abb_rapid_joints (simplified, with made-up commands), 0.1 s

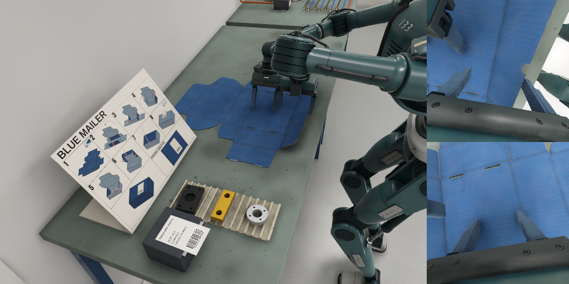R joints 63 24 -75 78 88 -63 -46, 510 -1 18, -1 55 -83, 100 1 0, 70. L joints 104 16 -118 109 93 -62 0, 383 29 61, 5 -1 -100, -100 -1 -5, 97. Torso joints 414. Base. Camera 195 972 773, 37 -65 -67, -91 -40 -11
T_ROB_R: MoveAbsJ [62.5,24.0,-74.7,78.0,88.1,-63.1,-45.6], v10, fine, tool0;
T_ROB_R: g_MoveTo 69.6;
T_ROB_L: MoveAbsJ [103.9,16.2,-118.4,108.9,92.6,-62.4,-0.3], v10, fine, tool0;
T_ROB_L: g_MoveTo 96.6;
Set_torso [414.0];
Set_base [0.0,0.0,0.0];

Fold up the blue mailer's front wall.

T_ROB_R: MoveAbsJ [61.7,23.5,-75.5,77.2,87.7,-62.9,-46.1], v100, fine, tool0;
T_ROB_R: g_MoveTo 70.0;
T_ROB_L: MoveAbsJ [102.7,19.9,-122.0,114.9,85.1,-57.1,4.5], v300, fine, tool0;
T_ROB_L: g_MoveTo 95.2;
Set_torso [415.2];
